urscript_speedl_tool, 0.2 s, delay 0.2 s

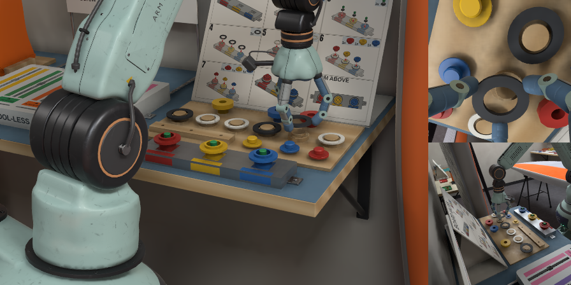R 138 528 1287, 0 100 0, 55 0 84, 51, tips 0 -32 147, 29 17 147, -30 18 146. Camera 1431, -2 41 91, 100 4 0

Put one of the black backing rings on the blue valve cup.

speedl(in_tool([-0.018, -0.213, -0.016, 0.00, 0.00, 0.00]), a=5)
rq_move(189)
set_thumb([0.000, 0.000, 0.000])
set_index([0.000, 0.000, 0.000])
set_middle([0.000, 0.000, 0.000])
